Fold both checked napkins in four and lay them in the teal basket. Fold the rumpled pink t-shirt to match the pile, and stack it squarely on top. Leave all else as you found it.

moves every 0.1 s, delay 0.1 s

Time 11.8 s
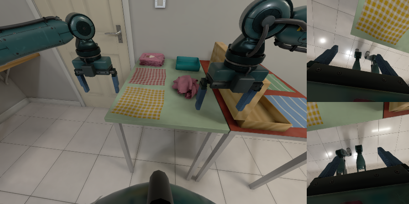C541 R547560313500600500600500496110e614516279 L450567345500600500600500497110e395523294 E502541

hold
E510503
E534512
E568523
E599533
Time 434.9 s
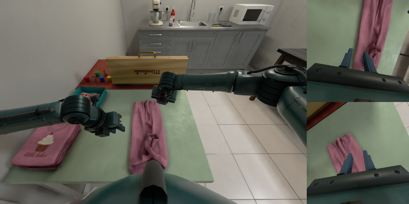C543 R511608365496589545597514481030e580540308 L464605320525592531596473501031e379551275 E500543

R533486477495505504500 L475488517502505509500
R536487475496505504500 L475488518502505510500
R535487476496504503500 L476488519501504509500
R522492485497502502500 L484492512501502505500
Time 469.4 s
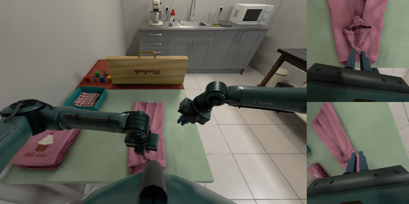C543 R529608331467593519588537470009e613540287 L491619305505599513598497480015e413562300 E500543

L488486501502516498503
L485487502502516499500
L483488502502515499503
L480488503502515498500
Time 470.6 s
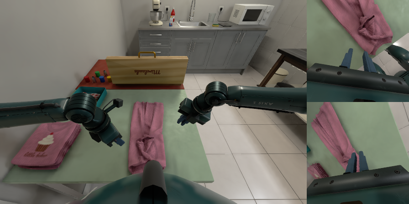C543 R529608331467593519588537470009e614541287 L467605308522597513565495424030e382547280 E500543

hold
R496503492497504501504 L502504497502507500500
R492505484494508502507 L504507493504514499500
R490506481493509502500 L505508491504517499500
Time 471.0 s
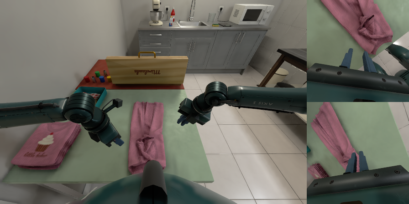C543 R529608330467593518587537468009e613541287 L467606307523596513562496421030e382547280 E500543

R490506481493509502503 L505508491504517499503
R490507481493510502500 L505508492504517498500
R490507481493510502500 L505508491504517498500
R490506481493510502500 L505507491504517499500
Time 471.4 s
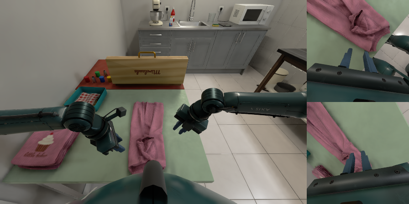C543 R524611322467593513580535452019e612543288 L469609304528595513540500408033e381549278 E500543

R490506480494509503505 L505508491504518499500
R490507481494509503500e497505502 L505508492504518499500
R490507481493510502503e496502504 L505508492504517499500
R490506481493510502500e497504503 L505508492503517499500
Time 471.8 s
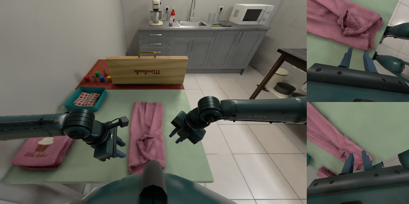C543 R520614313465593509571533438024e611545289 L472613300533594510515506401033e381551277 E500543

R490506480493509503503 L505508491503517498500
R490507481493509503500 L505507491504517498500
R490506481493510502503 L505507491504517499503
R490506481493510502500 L505508492504517499500
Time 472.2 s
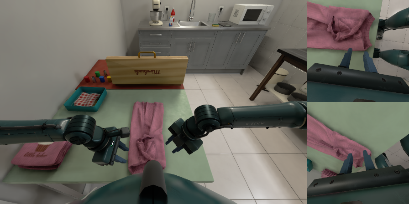C543 R516617305463593505561528426030e610548290 L474616296537593506490511401033e381552277 E500543

R490506481493510502503 L505508492504517499500
R490507481493509502500 L505508491504517499500
R491506482494509502500 L505507492504516499500
R495504489 L503505495502510499500e501498503
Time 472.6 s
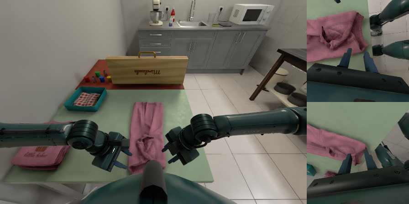C543 R512619297461592500548521415036e608553291 L476619293540592502466517407036e381554278 E500543

R498502495499502501500
hold
hold
R500504500 L501504500
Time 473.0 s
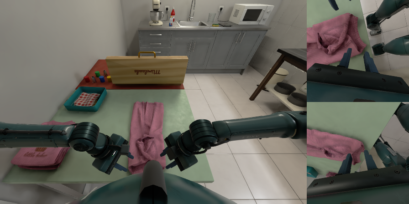C543 R510620294459591500544519412036e607555291 L477620291541591500458519411036e382553278 E500543

R499509500 L501509499
R498512499 L501512499
R498512499 L501512499
R498511499 L502512499
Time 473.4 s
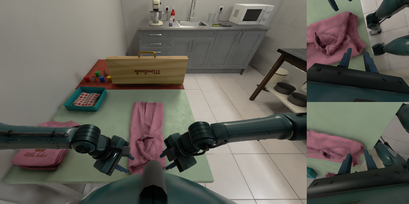C543 R510623294459591500544519412036e607557291 L477624291541591500458519411036e383555279 E500543

R498511499 L501512498
R498512499 L501512499
R498512499 L501512499
R499512498 L501512499
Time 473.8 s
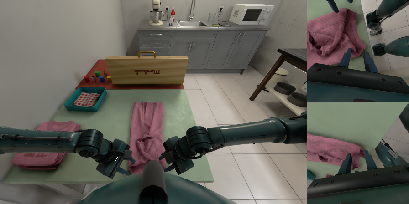C543 R509628293459591500544520412036e605560291 L478629291541591500458519411036e384557279 E500543

R499510499 L501511499
R499506499 L501506499
hold
L500500500
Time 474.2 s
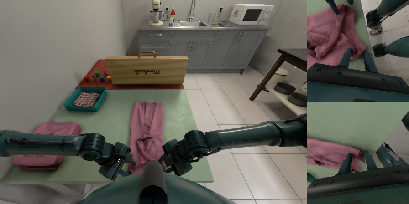C543 R509632293459591500544519412036e604562290 L478633290541591500458519411036e385560279 E500543

hold
R500500501500500500494 L500500500500500500494
R499501501 L500500501
R499501501 L501501502500500500494
R499501501500500500494 L501501502500500500494
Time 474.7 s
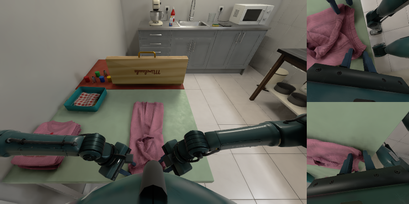C543 R509633293459591500544519412030e604562290 L478633290541591500458519411030e385560279 E500543

R500501502 L501501501500500500494
R499501502500500500494 L501501502500500500494
L501501502500500500494
R499500501500500500494 L500501502500500500494
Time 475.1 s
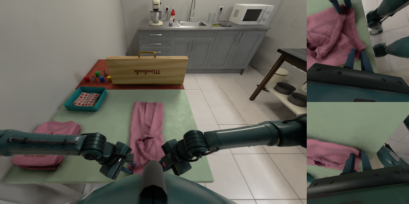C543 R508633293459591500544520412018e604563291 L478633291541591500458519411018e385560280 E500543

R500501501 L500501502500500500495
R500500502500500500496 L501501502500500500496
Re498497502 L501501501500500500497
R499500501500500500497 L501501501500500500497
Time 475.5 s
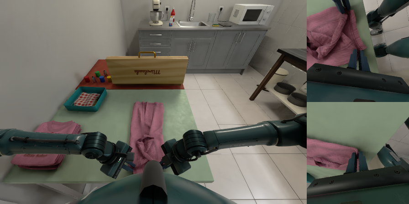C543 R508633294459591500544520412006e604563291 L479633292541591500458519411008e385560280 E500543

R499500501
L500501501
R500500501 L500500501
L500500501500500500497
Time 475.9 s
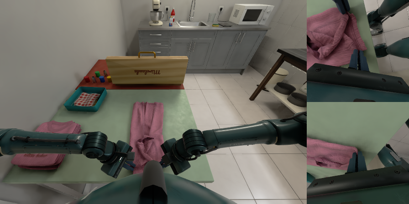C543 R508633294459591500544520412004e603562291 L479633292541591500458519411004e386560280 E500543

R499500501500500500504
hold
R500500500 L500501499500500501504
hold
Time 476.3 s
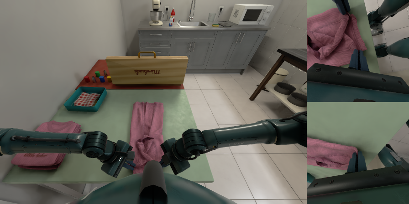C543 R507633295459591500544520412004e603562292 L479633293541591501458519411003e386560280 E500543

hold
hold
hold
R500493501499502500500 L500494501499498500500
R500486502498504499500 L500487503498497500500
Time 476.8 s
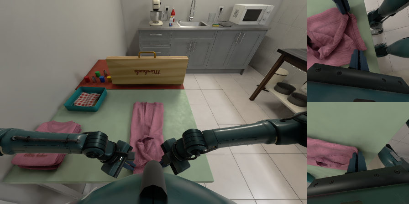C543 R508633295459591500544520412004e603562292 L479633293540591501458519411004e386560280 E500543

R500483503498504499500 L499483503498496500500
R500484503498504499500 L499483503498496500500
R501484503498504500500 L499483503498495500500
R500483503498505500500 L499483503498495501500
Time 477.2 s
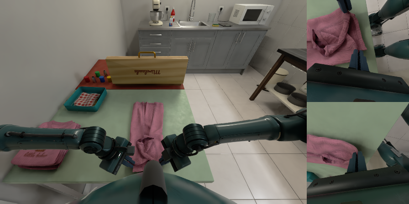C543 R508627295460592500539517409004e604559292 L479627294540591500463517409004e385557280 E500543

R500483502498505500500 L499483503498496501500
R500483502498504499500 L500483503498496501500
R501483502498504499500 L500483502498496500500
R500483502498504500500 L500483502498496500500
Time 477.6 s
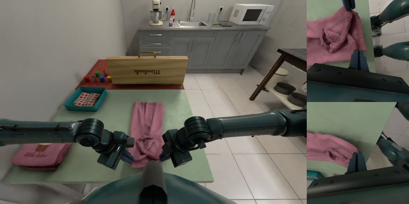C543 R508620297461592500533514407004e604556293 L478620295539592500469514406004e384554281 E500543

R500484502498504500500e499488503 L499483503498496500500
R500483503498504500500e500487503 L499482503498496501500
R500483502498504499500e500489503 L499482502498496501500
R500483502498504499500e499493502 L500483502499496500500
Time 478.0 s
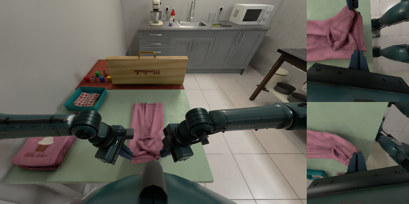C543 R508612298461592500527511405004e605551294 L478612296539592500474511404004e384551281 E500543

R500483502499504500500e500492501 L500483502499496500500
R500483502499504500500 L500483502498496500500
R500483501498504500500 L500483502498496500500
R500482502498504500500 L500482503498496500500
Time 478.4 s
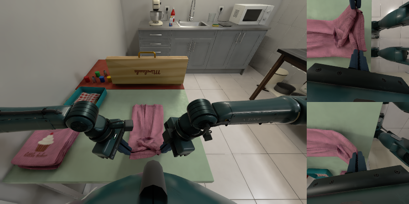C543 R508605298461592500522509403004e605548294 L478605297539592500480509402004e383548281 E500543

R500482502498504500500 L499482502498496501500e499487502
R500483502498504499500 L499483502498496501500
R500483501499504499500 L500483502499496500500
R500482502499504500500 L500483502499496500500
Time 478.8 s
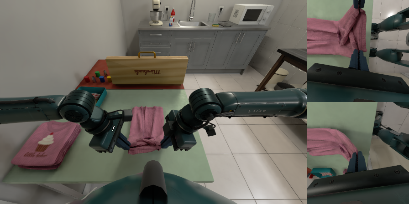C543 R508598299462592499516506401004e605544295 L478598298538593500486506401004e383543282 E500543

R500482502498503500500 L500482502498496500500
R500482502498504500500 L500482502498496500500
R500482501498504500500 L500482502498496500500
R500482501498504500500 L500482501498496500500
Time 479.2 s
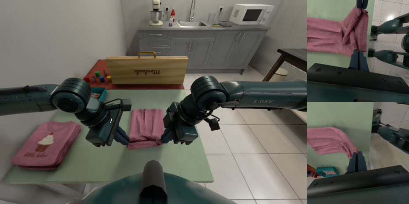C543 R508590300462593500511504401004e605540295 L478590298538593500491504400004e383540282 E500543

R500482502498504499500 L500482502499496501500
R500484501499503499500 L500484502499496501500
R500490501499502500500 L500490501
hold
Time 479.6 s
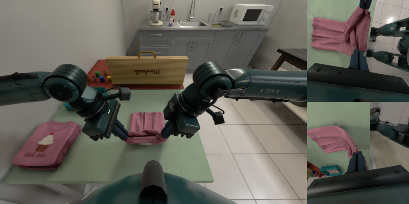C543 R508582300463593500505502400004e604537296 L478583299537593501497502400004e384537283 E500543

hold
R500500500
hold
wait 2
R499504507500501500500 L498504507499499500500
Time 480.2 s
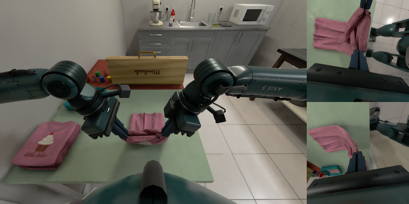C543 R508582300462593499505501400004e604536295 L478582299537593501498502400004e384536283 E500543

R498508514500502500500 L497508515499498500500
R497510517499503500500 L496510519499497500500
R497509517 L497509518499497500500
R498508517499502500500 L497508518
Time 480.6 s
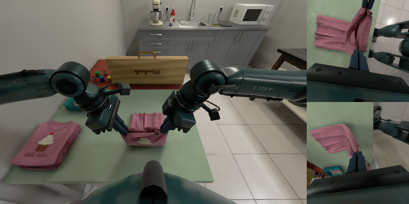C543 R507585306462593499502500400004e603538296 L477585305537593500501500400004e384538283 E500543

R498508518499502500500 L498508519499498500500
R499509518499503500500 L498509519499498500500
R499509518499503500500e495502503 L499508519499497500500
R500508519499503500500e496501503 L499508519499497500500e504500504
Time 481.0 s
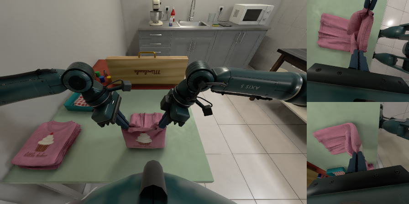C543 R506588313462593499499499400004e601540297 L476588313538593500503499400004e385540284 E500543

R500507519498503500500 L499507519498497500500
R500507520497504500500 L500507520497496500500
R500507520497504499500 L500507520497496500500
R500506520497504499500 L500506520497496500500
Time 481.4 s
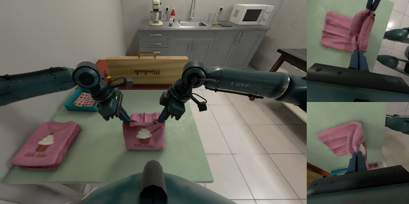C543 R506592322462593498494495400004e599542299 L476592321538593499508495400004e387541287 E500543

R500506520497503500500 L499506520498496500500
R501506521498503500500 L499506521498497501500
R500507521498504500500 L500507520497497501500
R500507520497504500500 L500508520497496500500
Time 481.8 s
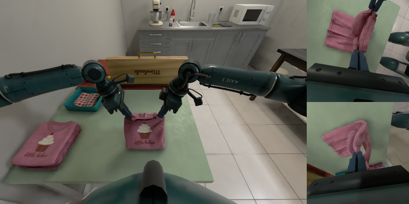C543 R506594330463593496489492401004e596543301 L476594330537593497513491401004e391543290 E500543

R500508519497504500500 L500508519497496500500
R500509518497504500500 L500509519497496500500
R501511518497504500500 L500510518497496500500
R501512519497504500500 L499512518497495500500
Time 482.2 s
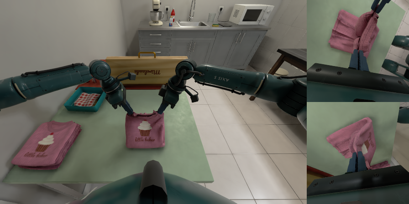C543 R506598339462592494483487402004e592545303 L476598338538592494519486403003e395545294 E500543

R500512519497505499500 L499512519497495501500e511501508
R500513518497505499500 L500513518497495501500
R500514517497505499500 L500513518498496501500
R500514517497504500500 L499514516497496500500
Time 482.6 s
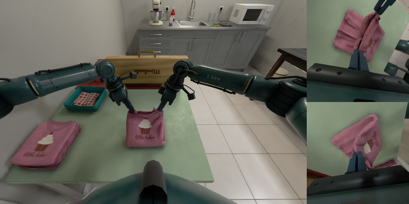C543 R506602346463593492477482404004e587548304 L476602346537592493525482405003e400545297 E500543

R500514516497504500500 L499514515497495500500
R500514514497505500500 L500514514497495500500
R500513512497505499500 L500514513497496501500
R500513511498504499500 L500513511498496501500
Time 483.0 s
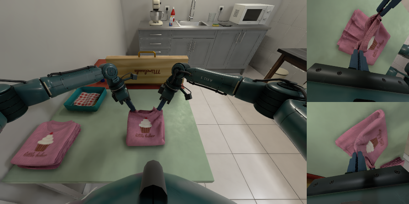C543 R505608353462592490471478407004e582551306 L475609352538592491531478408003e405549300 E500543

R500513510498503500500 L499512510498497501500
R500513509498503500500 L500512509498497500500
R500512509498503500500 L500512509498497500500
R500512509498502499500 L500512508498497500500
